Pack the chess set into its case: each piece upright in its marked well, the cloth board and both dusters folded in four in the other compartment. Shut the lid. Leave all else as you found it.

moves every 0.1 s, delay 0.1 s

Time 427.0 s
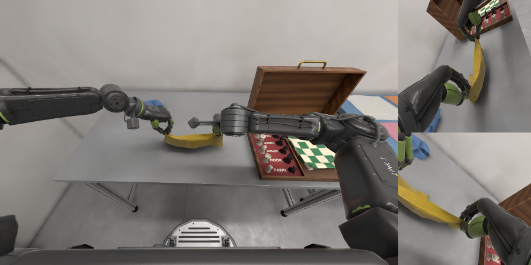C549 R517602341501600506501494600000t515541623i524556625m506556625r490543556l478542551e593561305 L464601345502600502417502444000t516458623i523446625m507446624r490457556l478459551e385532287 E500549

R505490507 L501491505500483499500e504488500
R505490507 L501490506501483500500e503495501
R505490508 L501490506501483500500m499507496e503497502
R504489510 L502490508501483500500
R504490512 L502491510500483500500
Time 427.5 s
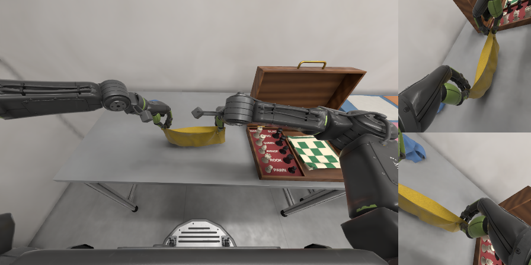C549 R520598346500600506501494600000t515541623i524556625m506556625r490543556l478542551e595559304 L464597349502600503438503421000t516458622i523446625m506446624r490457556l478459551e387528288 E500549

R504491513 L501492511501483499500
R504491513 L501491511501484499500
R503490513 L501492511501484500500
R503490514 L501492511501483500500
R504491513 L502492511501483500500e514491509
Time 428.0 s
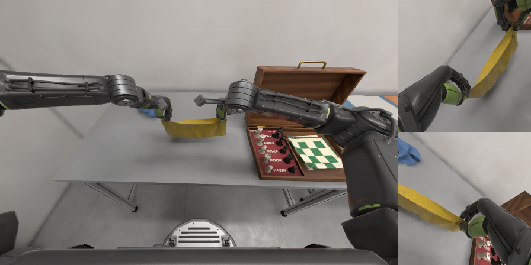C549 R521593353501600506501494600000t515541623i524556625m506556625r490543556l478542551e594556305 L464593355501600505465505406000t516457622i523446625m506447624r490457556l478459551e391526291 E500549

R504491513 L502491511501484500500
R504490513 L501491511501484500500
R503490513 L501492511501484500500
R502492511 L501493509501486500500
R502494508 L501494506500490500500
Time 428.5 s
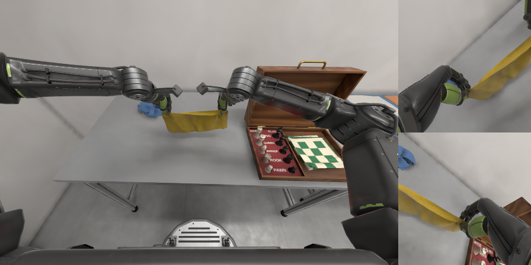C549 R523589361500600506501494600000t515541623i524556625m506556625r490543556l478542551e593554305 L465589361500600506494506400000t516457622i523446625m506447624r490457556l478459551e398522296 E500549

R502496504 L500496503500494500500
hold
L500499499
hold
hold
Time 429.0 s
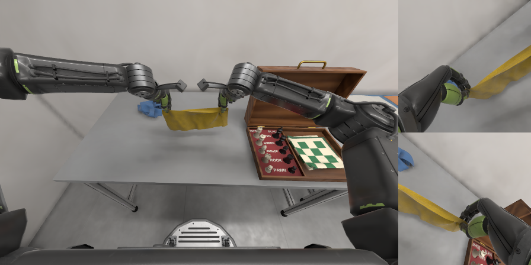C549 R523588362500600506501494600000t515541623i524556625m506556625r490543556l478542551e593554306 L465588362500600506499506400000t516457622i523446625m506447624r490457556l478459551e400521297 E500549

hold
hold
L499499499
hold
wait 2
R501501502 L499501502
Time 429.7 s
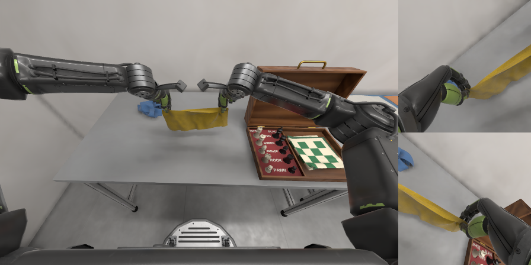C549 R523588362500600506501494600000t515541623i524556625m506556625r490543556l478542551e593554306 L465588362500600506499506400000t516457622i523445625m506447624r490457556l478459551e400521297 E500549

R501503506 L499503506
R501506510 L500506510501500500500
R501508513501500500500e497501502 L500507513e507503506
R502510514 L499508515
R502509514 L499507515501500500500
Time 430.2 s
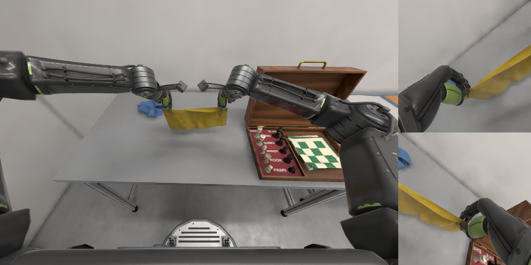C549 R523592368500600507501493600000t515541623i524556625m506555625r490543556l478542551e592555306 L465592368500600506499506400000t516457622i523445625m506447624r490457556l478459551e402523299 E500549

R502509514501500500500 L499507513
R502510512502500500500 L499508511502500500500
R501513506 L499510506
R501516500502500500500 L499512500
R501517497 L499512497501500500500
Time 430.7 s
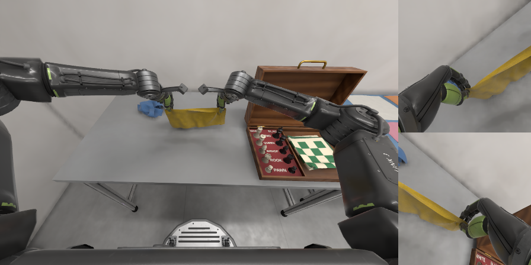C549 R523599372500600509501491600000t515541623i524556625m506555625r490543556l478542551e591559306 L465597373500600508499508400000t516457622i523445625m506447624r490457556l478459551e404527302 E500549

R502518496 L499513496502500500500
R501515493501500500500 L499512493
R501512489502500500500 L499509489502499500500e498502500
R501508485 L499507485
R501506482502500500500 L499505482502500500500
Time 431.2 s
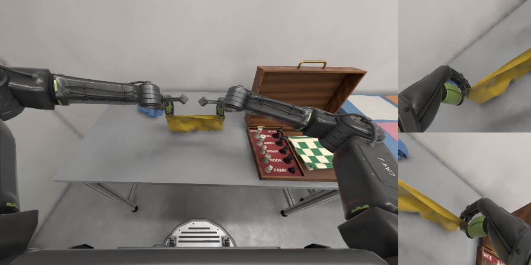C549 R523607368500599511501489599000t515541623i524556625m506555625r490543556l478542551e593564304 L465603369500599511499511401000t516457622i523445625m506447624r490457556l478459551e403530302 E500549

R501506481 L499506481
R501505481501500499500 L499506481501500500500
R501506481501500499500e506502496 L499506481502500500500
R501505482502501500500e506502496 L499506481
R501505482502501500500 L499506481502500500500
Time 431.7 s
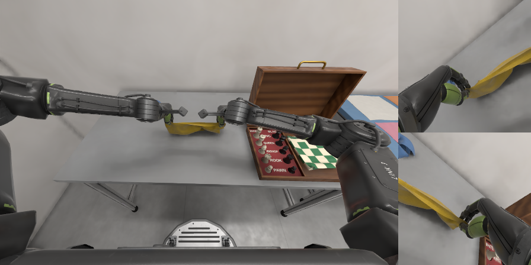C549 R523610359500599514501486599000t515541623i524556625m506555625r490543556l478542551e596566302 L465607360500599514499514401000t516457622i523445625m506447624r490457556l478459551e399532300 E500549

R501505481502500500500 L499506481e497502498
R501506481502500500500 L499506481502500500500
R501506481502500499500 L500506481502500500500
R501506482502500499500 L499507481502499500500
R501507483502500500500 L499509482502499500500
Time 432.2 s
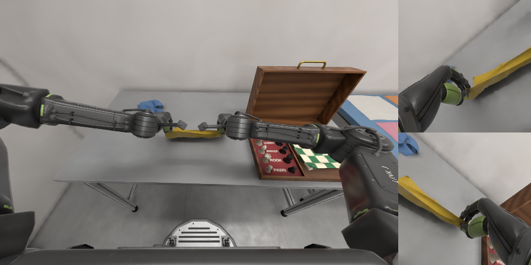C549 R523613350501598518501482598000t515541623i524556625m506555625r490543556l478542551e598569300 L465610350500598518499518402000t516457622i523445625m506447624r490457556l478459551e396534299 E500549

R501509483502500500500 L499510484502500500500
R501509483502500500500 L499511484502500501500
R501509484502500500500 L499510484503500501500
R501509485503500500500e501505497 L500511483503500500500
R501510484 L500511484
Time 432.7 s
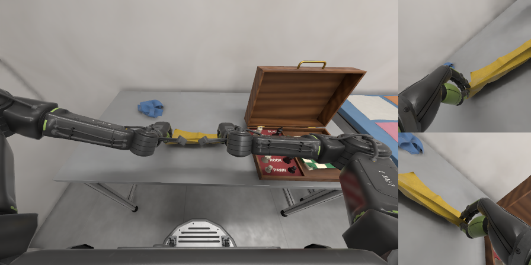C549 R523618342500598522501478597000t516541623i524556625m506555625r490543556l478542551e600573298 L464616342500597522499522403000t516457622i523445625m506447624r490457556l478459551e396540300 E500549

R500509484502500499500 L499512484502500500500e495521499
R500509485503500499500 L499511484503500500500
R500509484503500500500 L499512485503500500500
R501509484503500500500 L500512485503500500500
R501509485503500500500 L500511485503500500500
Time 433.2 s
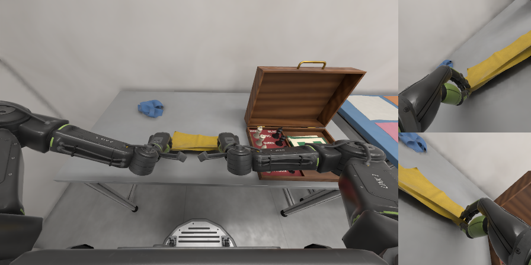C549 R523623334500596527501473596000t516541623i524556625m506555625r490543556l478542551e600578296 L464623335500596527499527404000t516457622i523445625m506447624r490457556l478459551e395550300 E500549

R501507488 L500509487502500500500e498518498
R500504490502500500500 L499506490502500500500e497518496
Le497512496
R500500498 L499500498
hold
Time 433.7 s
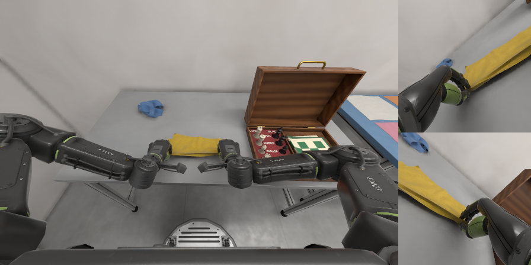C549 R523625331500595530501470595000t516541623i524556625m506555625r490543556l478542551e600580295 L464626331500595530499530405000t516457622i523445625m506447624r490457556l478459551e394556299 E500549

hold
R501496500499500500500 L500495500499500500500
R501491500497500500500 L500491500498500500500
R501485501496500500500 L499486501496500500500
R500482501495500500500 L499483501495500500500
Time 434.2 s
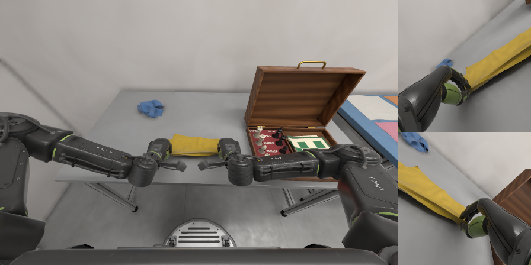C549 R523622331500596526501474596000t516541623i524556625m506555625r490543556l478542551e600579295 L464623331501596527499527404000t516457622i523445625m506447624r490457556l478459551e393554298 E500549

R500480502495500500500e501493503 L500481502495500501500e498480498
R500480502495500500500e499484507 L500480502495500501500e499480499
R501480502495500500500 L500480502494500500500e497481496
R501480502495500500500 L499480501494500500500
R500481500495500500500 L499480500495499500500
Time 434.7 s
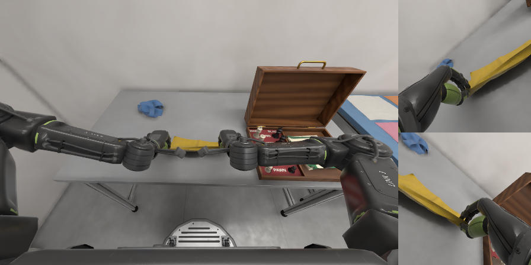C549 R523613332500598517501483598000t516541623i524556625m506555625r490543556l478542551e600571298 L464613332500599517499517401000t516457622i523445625m506447624r490457556l478459551e391544297 E500549

R500482499495500500500 L500480499496499500500
R501483499496500500500 L500481498496500500500
R501484498497500500500 L500481498497500500500
R500484497497500500500 L499481498497500500500
R500484497496500500500 L499481497497500501500e497484495
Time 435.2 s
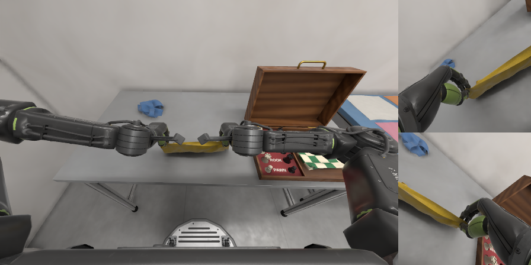C549 R523605331500599510501490599000t516541623i524556625m506555625r490543556l478542551e599567300 L464603332500599510499510401000t516457622i523445625m506447624r490457556l478459551e390538294 E500549

R500484498496500500500 L500481497497500500500
R501485498497500500500 L500480497497500500500
R501485497497500500500 L500481498496500500500
R500485496497500500500 L500481497496500500500
R500489493496500500500 L499483493497500500500
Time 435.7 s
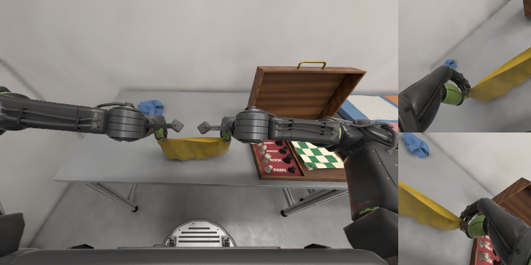C549 R523597330500600504501496600000t516541623i524556625m506555624r490543556l478542551e599562301 L464594330500600504499504400000t516457622i523445625m506447624r490457556l478459551e389531292 E500549

R501494490497500500500 L499487490497500500500
R501502490497500500500 L500496490497500501500
R501508493497500500500 L500503493497500501500
R501514496497500500500 L500511497497500500500
R501516499498500499500e502506498 L500515500
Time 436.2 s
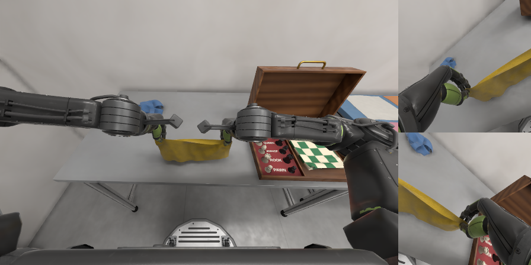C549 R523599326500600499501501600000t516541623i524556625m506555624r490543556l478542551e599564301 L464593326500600498499498400000t516457622i523445625m506447624r490457556l478459551e389530291 E500549

R501515504498500499500e502505498 L499515504498500500500
R501512509498500500500e501503498 L499512508498500500500
R501510512497500500500 L500511512498500500500
R502508514 L500510515498500500500
R502507515498501500500 L500509516497500500500e505502505
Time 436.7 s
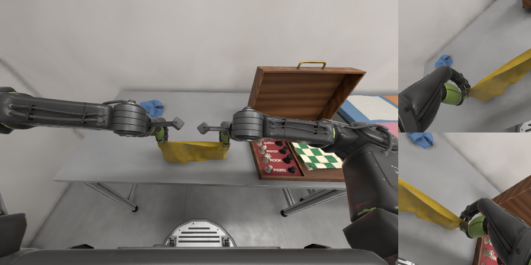C549 R523606331500600494500506600000t516541623i524556625m506555624r490543556l478542551e599565301 L464601331500600494499494400000t516457622i523445625m506447624r490457556l478459551e390534294 E500549

R501507515498501500500 L499509515
R501507515498500500500 L499508515498500500500
R501507515498500500500 L499508515
R501506516498500500500 L500508516498500500500
R501506516498500500500 L500509516
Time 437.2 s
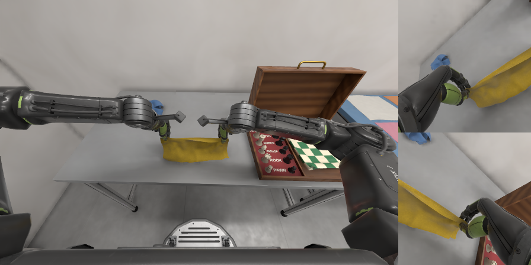C549 R523609339500599490501510599000t516541623i524556625m506555624r490543556l478542551e597567301 L464605340500599490499490401000t516457622i523445625m506447624r490457556l478459551e393536296 E500549

R501506516 L500508516499500500500
R501506515499500500500 L499508515498500500500
R501507515498500500500 L499509515
R501508515498500500500 L500510514498500501500
R502508514498500500500 L500511514498500501500e508503507
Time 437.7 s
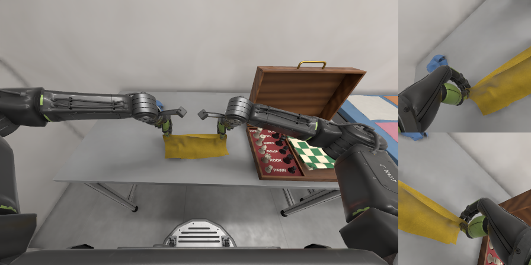C549 R523613347500599486501514599000t516541623i524556625m506555624r490543556l478542551e595568303 L465610348500599486499486401000t516457622i523445625m506447624r490457556l478459551e396539300 E500549

R502509513498500500500 L499511514498500500500e507504506
R501509513 L499511514e507505506
R501509514499500500500 L499511514498500500500
R501509514498500500500 L499512513498500500500
R502510513497500500500 L499512513498500500500
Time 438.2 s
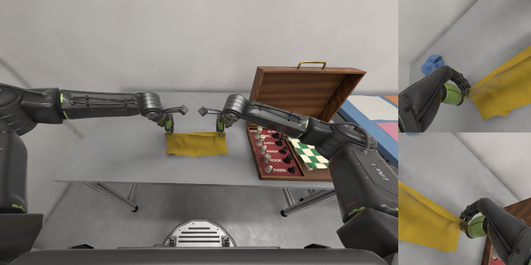C549 R523618355500598482501518598000t516541623i524556625m506555624r490543556l478542551e592569304 L465617355500598481499481402000t516457622i523445625m506447624r490457556l478459551e400541303 E500549

R502510512497500500500 L499513513498500501500
R501510512497500500500 L500513513497500501500
R501510513497500500500 L499513513497500500500
R501509513497500500500 L499512512497500500500
R501507510497501500500 L499510510497500500500
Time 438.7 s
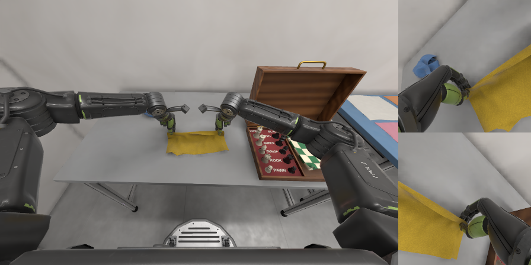C549 R523624361500597475500525597000t516541623i524556625m506555624r490543556l478542551e587571306 L465624362500597476499476403000t516457622i523445625m506447624r490457556l478459551e405546306 E500549

R502505507e494498504 L499507507497500500500
R502502503499500500500 L499503503
R501500501
R501499500
hold
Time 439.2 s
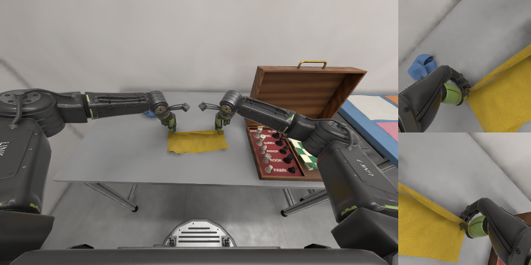C549 R523625363500596473501527596000t516541623i524556625m506555624r490543556l478542551e586570307 L465625364500596473499473404000t516457622i523445625m506447624r490457556l478459551e407547307 E500549

hold
R502500501 L499501501
R502501502 L499502502
R501502504 L499502503
R501502504 L499502504t501484494
R501501503501500499500t501512496i498494498m500494498r500499502l500499501 L499502503501500501500t501489496i499507498m500504498r500501502l500501501
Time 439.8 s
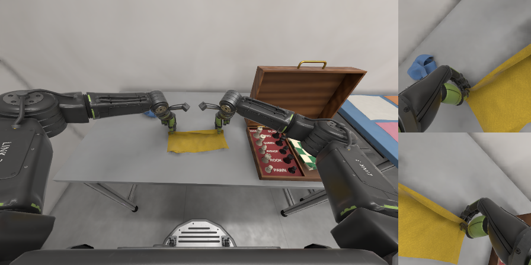C549 R523626365500596473501527596000t516541623i524556625m506555624r490543556l478542551e585570307 L465626365500596473499473404000t516457622i523445625m506447624r490457556l478459551e408548308 E500549

R501500502502500499500t500501500i499501500m501501500r500499503l500499503 L499500501502500501500t500501500i500499500m500497500r500502505l500501503
R501499501502500500500t499493501i500504500m501505500r500498508l501498507 L499499500502500500500t499509501i500495500m500493501r500504507l501502507
R501499500502500500500t499490501i501506500m500508500r500499505 L499499501502500500500t498511502i500494500m500492501r500502507
R500499500502500500500t499488501i501507501m500508501 L500499501502500500500t498513501i500492500m500492501
R500499501502500500500i500506501m500506501r500500502l500500502 L501499500502500500500i500494500m500494500r500500502l500500502
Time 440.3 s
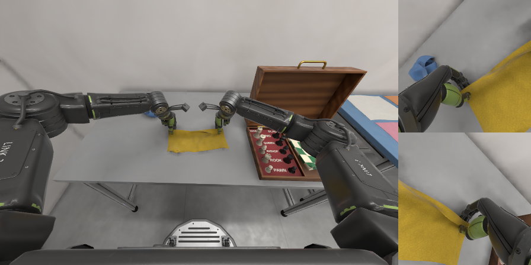C549 R524626366500597476501524597016t515531624i524562625m506563625r490541563l479539558e585571307 L464626366499597476499476403015t515468624i524438625m506437625r490460564l479461558e407548308 E500549

R500498501502500500500t500495500i500505500m500504500 L500499500502500500500t500506500i500495500m500495500r500500502
R500498500502500500500t500496500i500505500m500504500r500500502 L500499500502500500500t501505500i500495500m500495500
R500498500502500500500t500496500i500505500m500504500r500500502 L500498500502500500500i500495500m500496500
R500498500502500500500t500496500i500505500m500505500 L501498500502500500500t500505500i500494500m500495500
R500495497503498500500t500496500i500504500m500504500 L500494499503502500500
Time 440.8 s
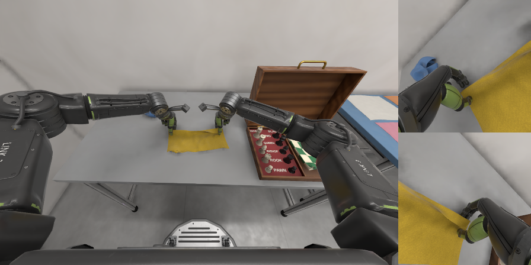C549 R524626367500598479501521598031t515524624i524570626m506570625r490540566l479539559e586571307 L464626367500598479499479402032t515476624i524429625m506430625r490460566l479461559e407548307 E500549

R501490494503496501500t500495500i500504500m500505500 L499490497503504500500t500505500i500496500m500495500e495493497
R502485491504494501500i500503500 L499486494504506499500m500497500e492490495
R501483488505492501500t501495500i500504500m500504500 L499483493505507499500t500505500i500496500m500496500
R501483486505492500500m500503500 L499482492505508499500t500503500
R501481487505492500500t500496500i500504500m500504500 L498481493505508499500t500504500i500496500m500496500
